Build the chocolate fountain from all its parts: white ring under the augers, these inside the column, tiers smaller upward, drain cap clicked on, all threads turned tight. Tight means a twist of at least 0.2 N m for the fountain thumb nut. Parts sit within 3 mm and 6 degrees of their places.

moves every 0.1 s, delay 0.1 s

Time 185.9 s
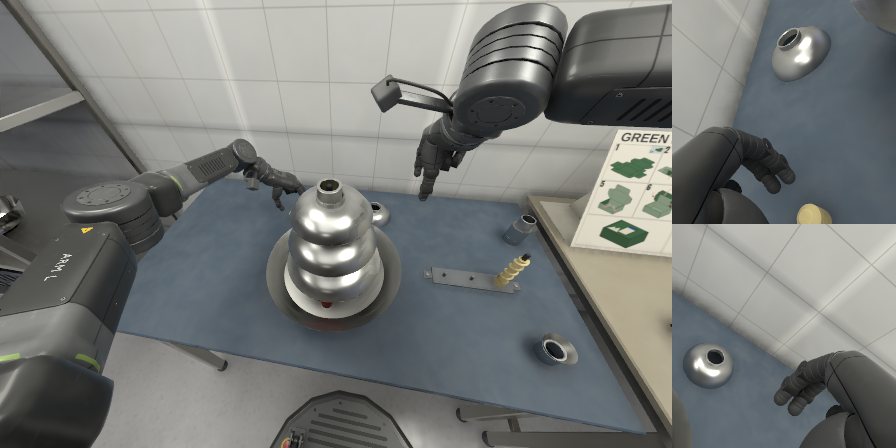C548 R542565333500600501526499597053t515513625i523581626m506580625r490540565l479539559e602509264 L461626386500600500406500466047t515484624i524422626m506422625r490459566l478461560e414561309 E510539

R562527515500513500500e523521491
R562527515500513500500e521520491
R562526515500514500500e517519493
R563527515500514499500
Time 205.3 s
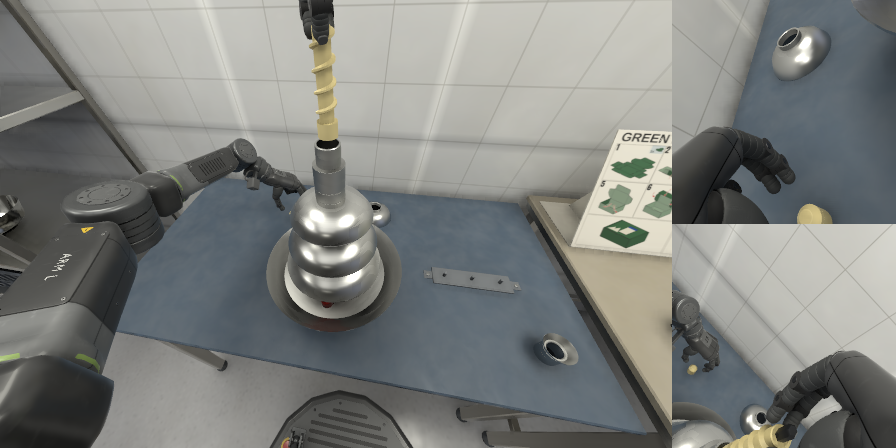C548 R496507321500600499491501600018t515529624i524562626m506563625r490543555l478542550e565490266 L461625386500600500406500466047t515484624i524422626m506422625r490459566l478461560e414561309 E510539

hold
hold
R502499498
R503499498
hold
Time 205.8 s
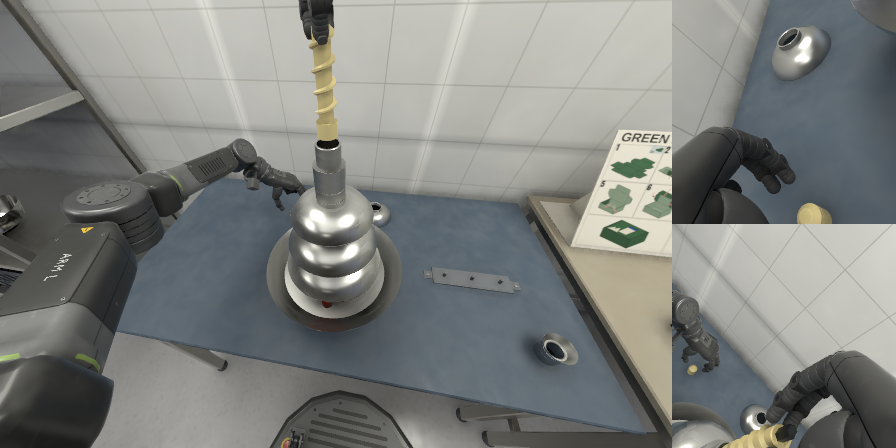C548 R496507321500600499492501600018t515529624i524562626m506563625r490543555l478542550e565491266 L461625386500600500406500466047t515484624i524422626m506422625r490459566l478461560e414561309 E510539

hold
hold
R501499499
R501501499501499501500
R501503499
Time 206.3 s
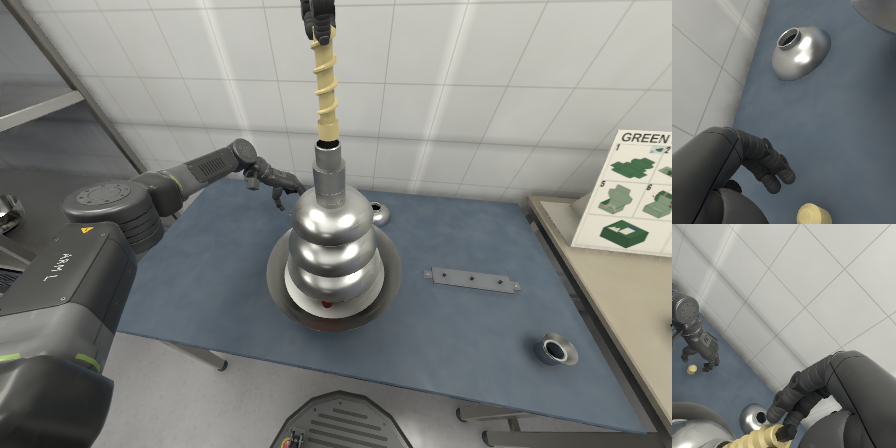C548 R497507321500600499492501600018t515529624i524562626m506563625r490543555l478542550e565491266 L461625386500600500406500466047t515484624i524422626m506422625r490459566l478461560e414561309 E510539

R501505499
R501505499
R500505499
R501504498
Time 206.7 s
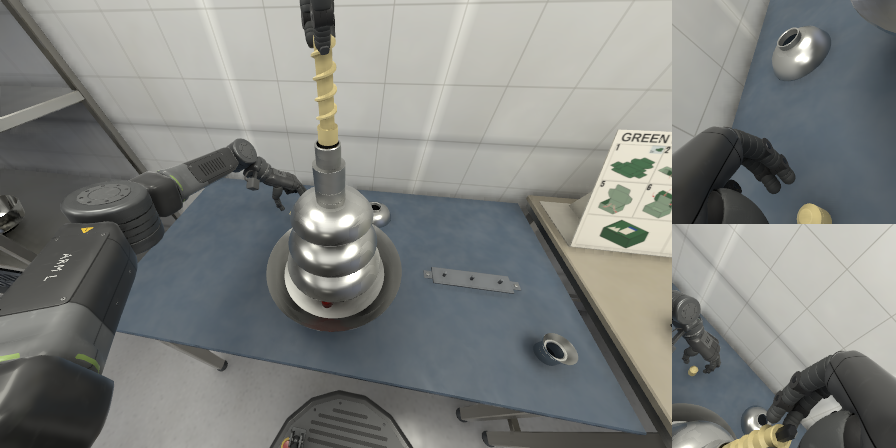C548 R497509321499600500491500600018t515529624i524562626m506563625r490543555l478542550e567491266 L461625386500600500406500466047t515484624i524422626m506422625r490459566l478461560e414561309 E510539

R501504498
R501504498
R501505499
R501505499
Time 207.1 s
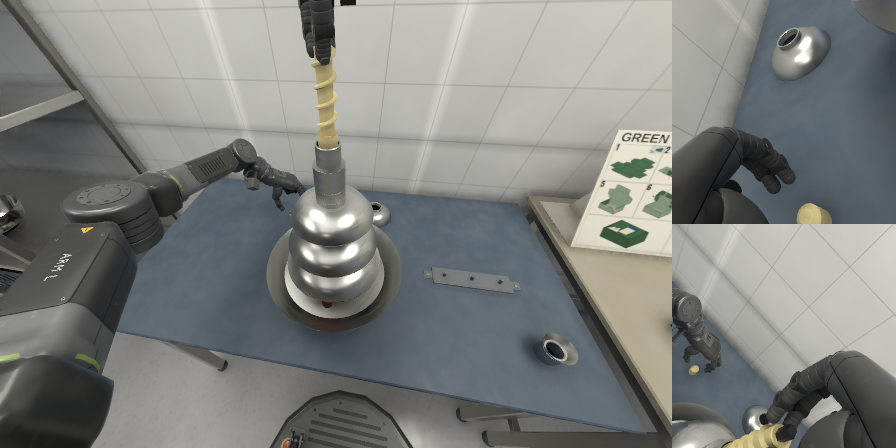C548 R496512321499600500491500600018t515529624i524562626m506563625r490543555l478542550e568492267 L461625386500600500406500466047t515484624i524422626m506422625r490459566l478461560e414561309 E510539

R501505499
R501504498
R501504498
R501504498
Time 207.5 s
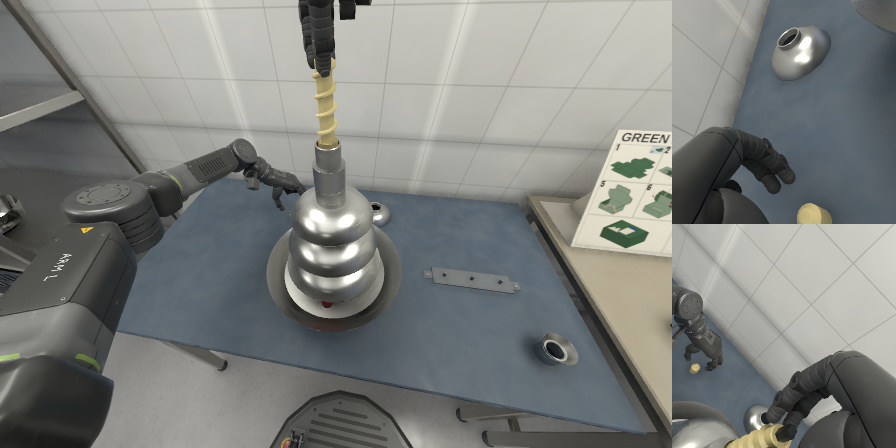C548 R496514321499600500491500600018t515529624i524562626m506563625r490543555l478542550e569493267 L461625386500600500406500466047t515484624i524422626m506422625r490459566l478461560e414561309 E510539

R501504499
R501504499
R501505498
R501505498
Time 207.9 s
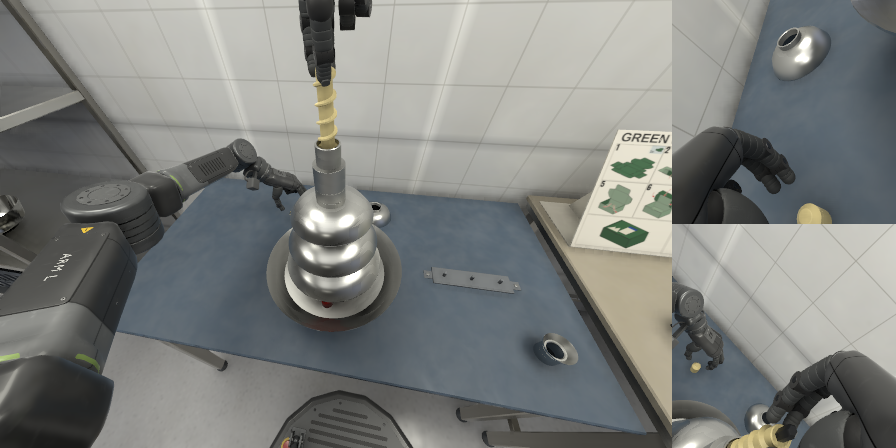C548 R496516321499600500491500600018t515529624i524562626m506563625r490543555l478542550e569494268 L461625386500600500406500466047t515484624i524422626m506422625r490459566l478461560e414561309 E510539

R501505498
R501504499
R501504499
R501504499
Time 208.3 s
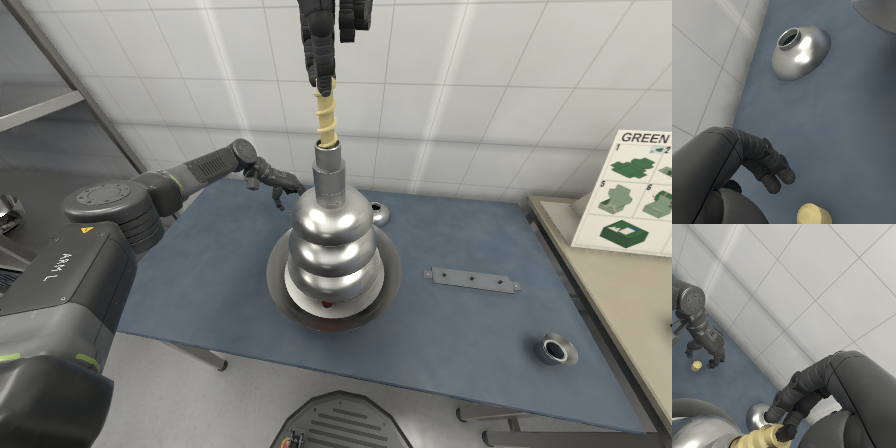C548 R496519321499600500491500600018t515529624i524562626m506563625r490543555l478542550e570494269 L461625386500600500406500466047t515484624i524422626m506422625r490459566l478461560e414561309 E510539

R501505498i499494498
R501505498
R501504498
R501504499
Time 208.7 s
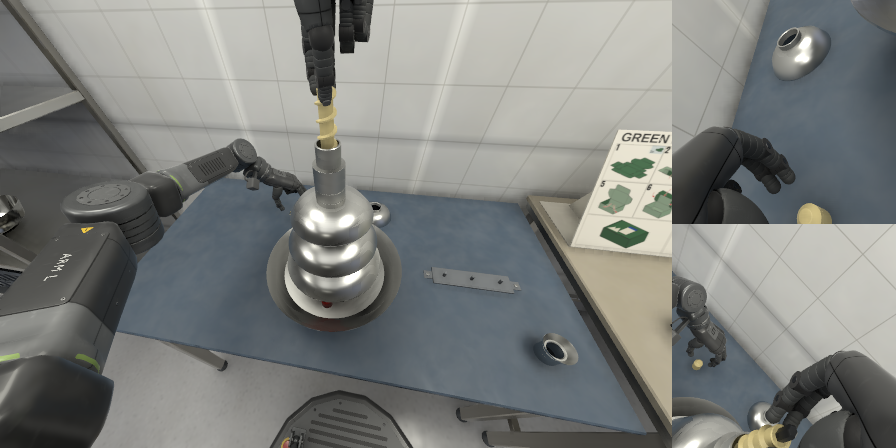C548 R496521321499600500491500600018t514529624i524562625m506563625r490543555l478542550e571495269 L461625386500600500406500466047t515484624i524422626m506422625r490459566l478461560e414561309 E510539

R502504499
R502505499e502500500
R501505498
R501504498
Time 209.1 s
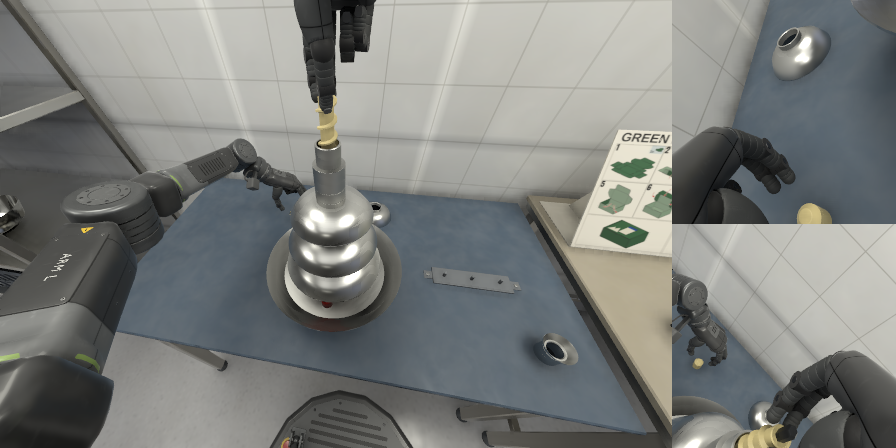C548 R497523321499600500491500600018t514529624i524562625m506563625r490543555l478542550e572496270 L461625386500600500406500466047t515484624i524422626m506422625r490459566l478461560e414561309 E510539

R501504498
R501505499
R501505499
R501504499
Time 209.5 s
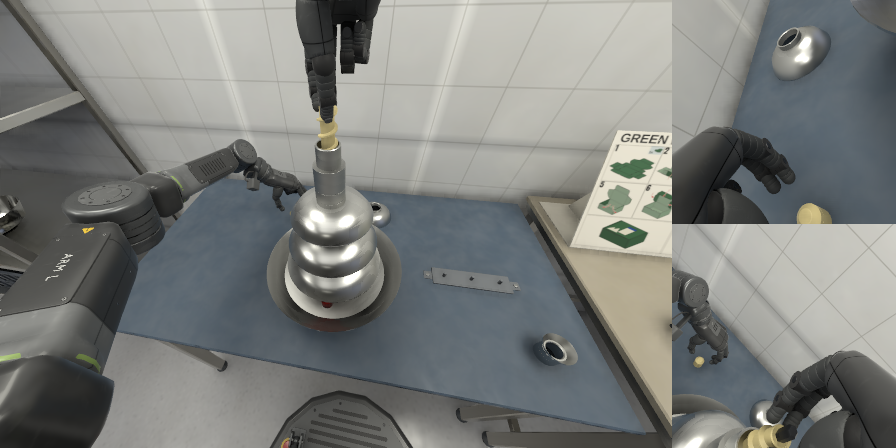C548 R497526321499600500491500600018t514529624i524562625m506563625r490543555l478542550e573496270 L461626386500600500406500466047t515484624i524422626m506422625r490459566l478461560e415561309 E510539

R501504498
R501505498
R501505498
R501504499
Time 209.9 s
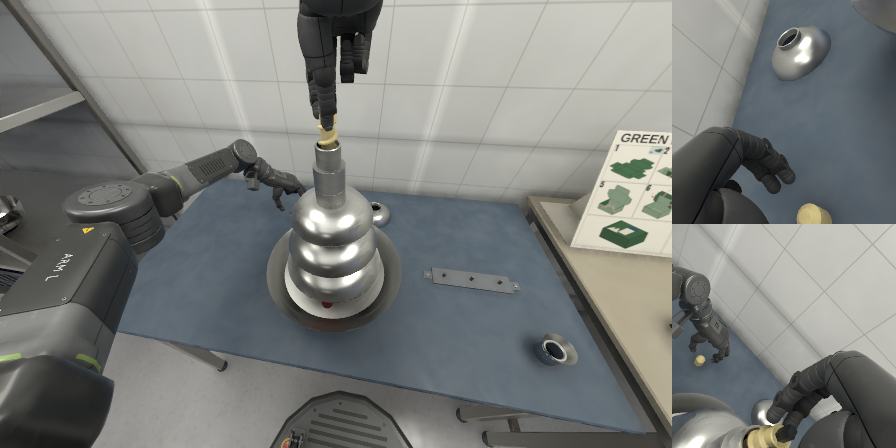C548 R497528321499600500491500600018t514529624i524562625m506563625r490543555l478542550e573497270 L461626386500600500406500466047t515484624i524422626m506422625r490459566l478461560e415561309 E510539

R501504499
R501504499
R501505499
R501505499
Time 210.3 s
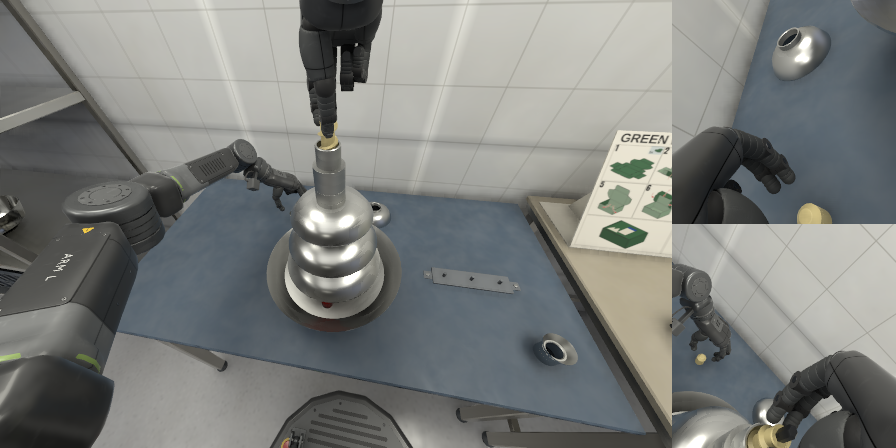C548 R497531321499600500491500600018t514529624i524562625m506563625r490543555l478542550e574498271 L461626386500600500406500466047t515484624i524422626m506422625r490459566l478461560e415561309 E510539

R501505499
R501504498
R501502498
hold
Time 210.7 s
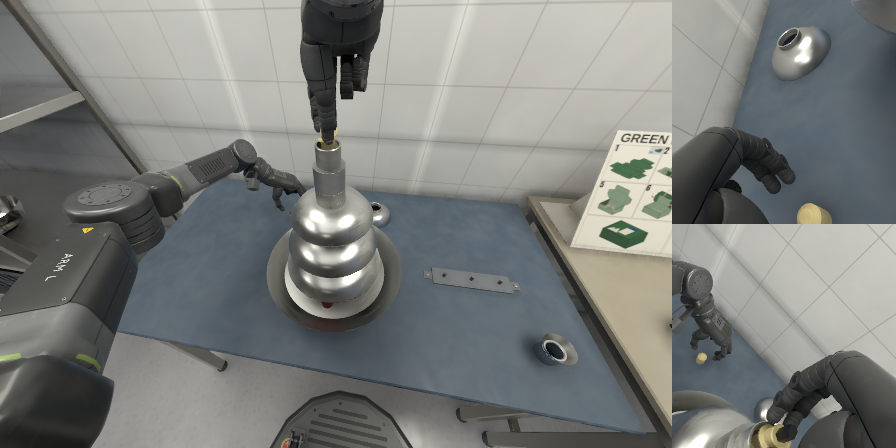C548 R497533321499600500491499600018t514529624i524561625m506563625r490543555l478542550e574498272 L461626386500600500406500466047t515484624i524422626m506422625r490459566l478461560e415561309 E510539

R501499499
hold
hold
hold
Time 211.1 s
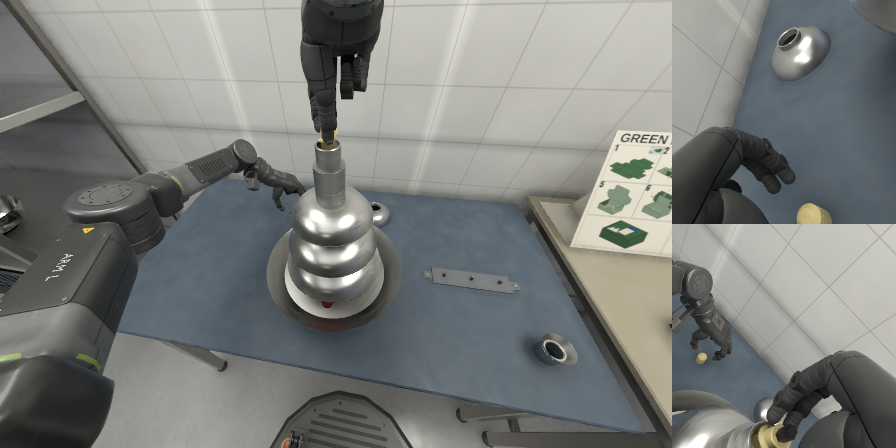C548 R497533322499600500491500600018t514529624i524561625m506563625r490543555l478542550e574499272 L461626386500600500406500466047t515484624i524422626m506422625r490459566l478461560e415561309 E510539

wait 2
Rt501508499i499496499m500496499
R501498499t500502500i500499500m500499500
Rt500499500i500501500m500501500
R501495498i500501500m500501500
R501484498t500498500i500502500m500502500
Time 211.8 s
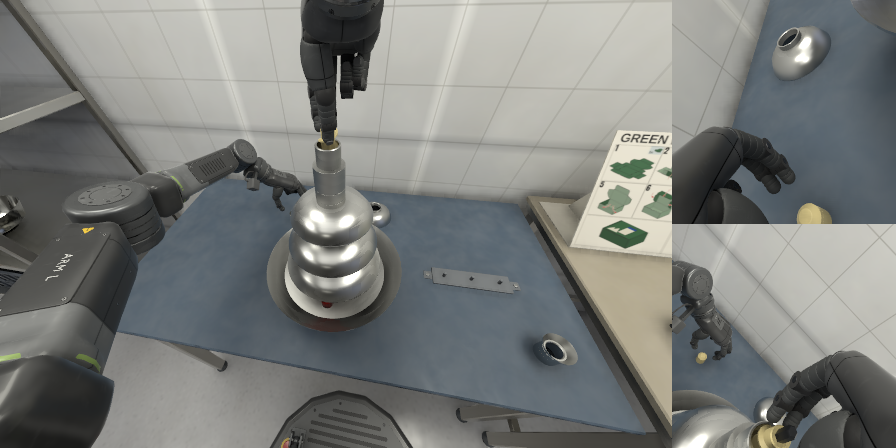C548 R497532321499600500491500600020t514528625i524562626m506564625r490543555l478542550e574498272 L461626386500600500406500466047t515484624i524422626m506422625r490459566l478461560e415561309 E510539

R502472500t500498500i500503500m500502500
R504469505500501501500t500494500i500508500m500506500r500499502l500499501
R508474512500502501500t501491500i500512500m500510500r500498504l500499503
R514488525500503500500r500498507l501498506
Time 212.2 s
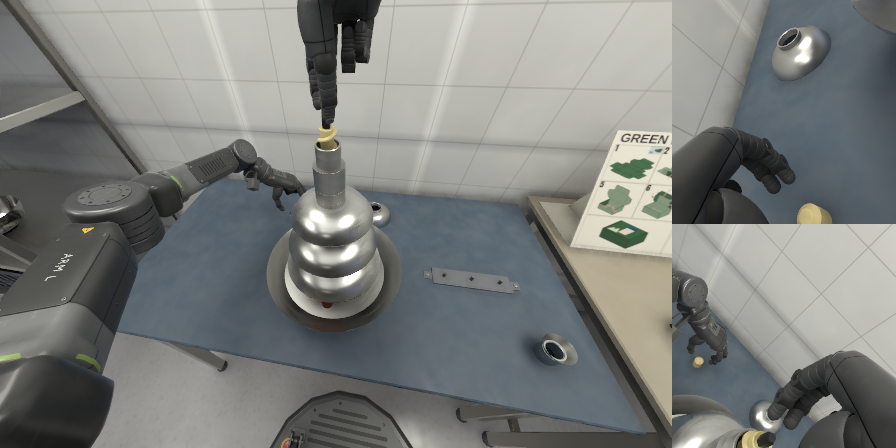C548 R497524322499600500491500600027t514525625i524566626m506567625r490543556l478541551e572497270 L461626386500600500406500466047t515484624i524422626m506422625r490459566l478461560e415561309 E510539

R520503535500504500500r500500505e500508508
R522525538500505500500r500499503l500500502
R521541535501505500500r500500502l500500502
R518553532501504500500r500500502l501499502
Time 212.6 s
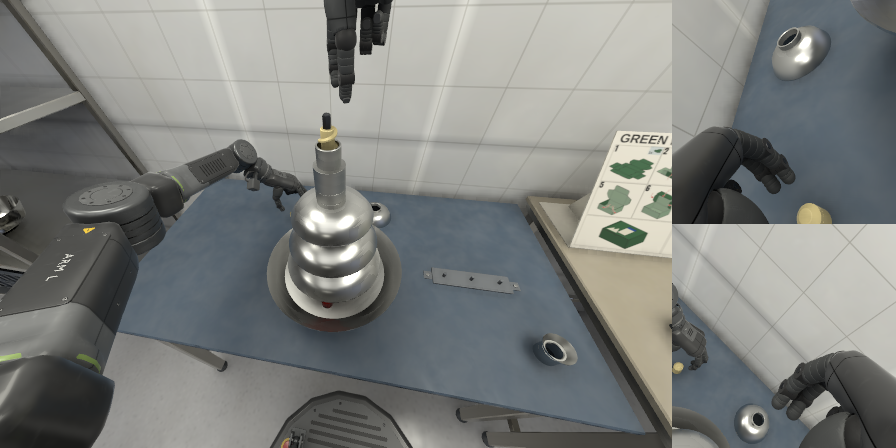C547 R504525335499600500496500600043t515518625i524576626m506576625r490541562l478539556e573500273 L461626387500600500406500466047t515484624i524422626m506422625r490459566l478461560e415561309 E510539

R518558531501503500500r500500502l501499503e513527516
R518560531501504500500r500500502e510528516
R518560531501504500500e507529516
R517561531501504500500r500499501e505531516
